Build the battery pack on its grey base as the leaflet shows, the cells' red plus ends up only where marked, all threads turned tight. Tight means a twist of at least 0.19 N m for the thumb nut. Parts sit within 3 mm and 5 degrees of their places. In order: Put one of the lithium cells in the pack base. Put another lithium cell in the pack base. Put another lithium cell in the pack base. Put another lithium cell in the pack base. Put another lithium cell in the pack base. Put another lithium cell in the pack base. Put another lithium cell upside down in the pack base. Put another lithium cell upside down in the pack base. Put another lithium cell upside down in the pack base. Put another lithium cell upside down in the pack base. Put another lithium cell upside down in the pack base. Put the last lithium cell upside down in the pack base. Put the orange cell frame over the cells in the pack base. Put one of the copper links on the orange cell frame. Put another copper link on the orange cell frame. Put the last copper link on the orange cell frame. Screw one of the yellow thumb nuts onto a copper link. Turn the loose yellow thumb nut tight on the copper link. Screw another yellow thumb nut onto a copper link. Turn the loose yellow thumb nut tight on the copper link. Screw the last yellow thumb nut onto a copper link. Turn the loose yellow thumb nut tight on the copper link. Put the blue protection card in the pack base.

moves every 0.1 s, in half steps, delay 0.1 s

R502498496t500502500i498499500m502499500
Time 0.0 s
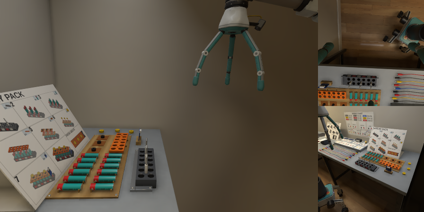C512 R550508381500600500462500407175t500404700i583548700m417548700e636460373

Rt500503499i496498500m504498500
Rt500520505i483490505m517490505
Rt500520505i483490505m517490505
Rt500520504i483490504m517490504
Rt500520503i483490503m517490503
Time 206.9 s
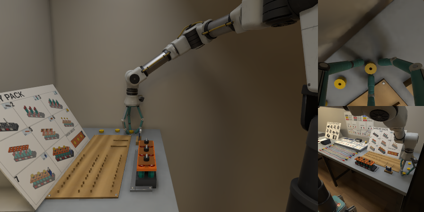C512 R465585476500600500542500409035t500476700i520512700m479512699e541459468

hold
Rt500506500i495497500m504497500
Rt500504500i497498500m504497500
Rt500506498i493496498m506496498
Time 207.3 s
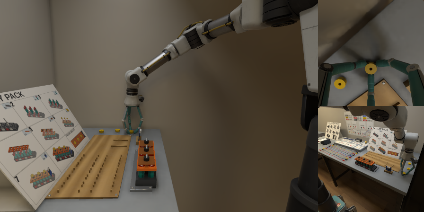C512 R465585476500600500542500409023t500482700i516509700m484509700e541459468

Rt500511496i486492495m513492495
Rt500513495i483490493m516491493
Rt500511496i486491494m514492494
Rm513492495
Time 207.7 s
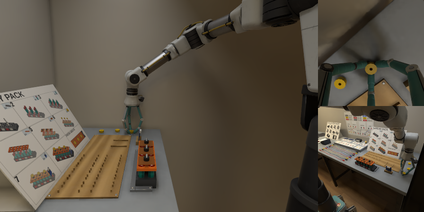C512 R465585476500600500542500409019t500484699i514509699m486509699e541459468

Ri486490494m514491495
Rt500512496i484489493m515490494
Rt500513496m516490494
R503492497i483489493
R503472497
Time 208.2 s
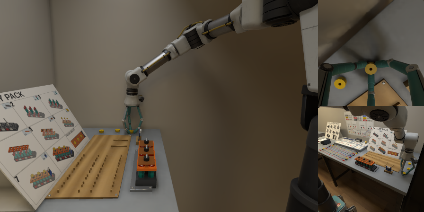C512 R465585476500600500542500409019t500484699i514508699m486509699e541459468

R501444498500498500500
R501406498500486500500
R504378493500470500500e541464523
R512372472500450500500e545460524
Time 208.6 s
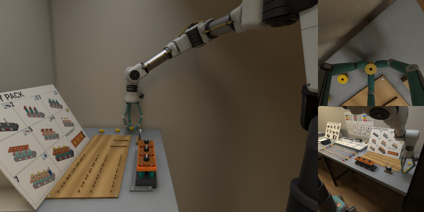C512 R464580475500600500543500410019t500484699i513508699m486509699e544457469

R523386443500434500500e551468522
R535424407500424500500
R542460380500420500500
R547484365502420500500
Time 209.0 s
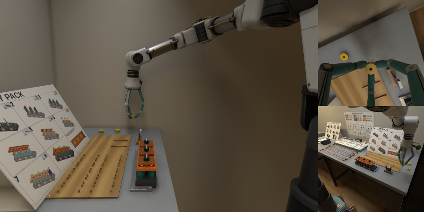C512 R467561469499600500569500427019t500484699i513508699m486509699e553451473

R547494358500420500500
R551498356500420498500
R553498355500418498500
R553500355500418498500e478498493
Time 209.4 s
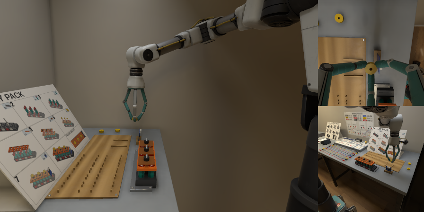C512 R473559448499600500593501464019t500484699i513508699m486509699e555452474

R551498356500418500500i484489493m515489494
R548498354498420500500
R551498356498420500500
R551500356498420499500
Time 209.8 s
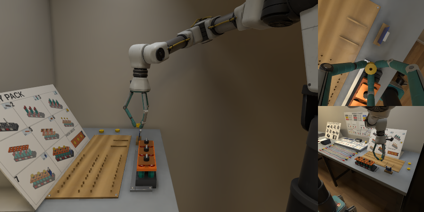C512 R481559425500600501600500508019t500484699i513508699m486508699e551451473

R551500356500420500500e437498470
R549500356500420500500
R551498356500418500500
R551498356500418498500
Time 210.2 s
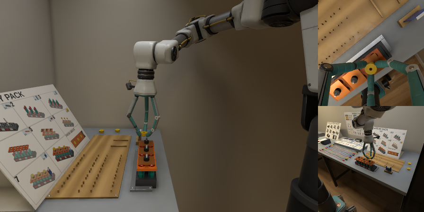C512 R488560402499600501587500550019t500484699i513508699m485508699e541452468

R550498360500422498500
R542498380498440500500
R535500407498458500500
R522498441i485488493m516490494
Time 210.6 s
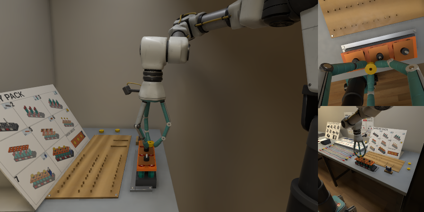C512 R495560381500600501559499581019t500484699i513508699m485508699e526452458

R513498468
R507498486
hold
hold
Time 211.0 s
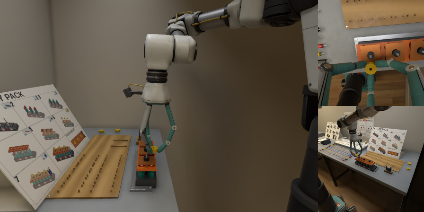C512 R498560373500600500551500586019t500484699i514508699m486508699e522453454

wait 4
R502500500
hold
hold
R491500498e497494497
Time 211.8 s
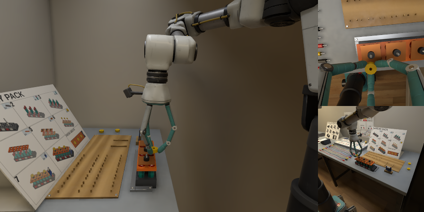C512 R498560373500600500551500586019t500484699i514508699m486508699e522454455

R481500499
R473502498i484488493m515489494
R470502497
R479504497
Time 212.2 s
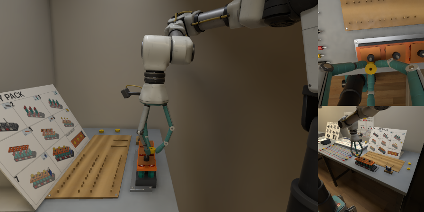C512 R495561373500600500551500586019t500484699i514508699m486508699e521453454

R489504497
R498506499
R502508500
R502510500
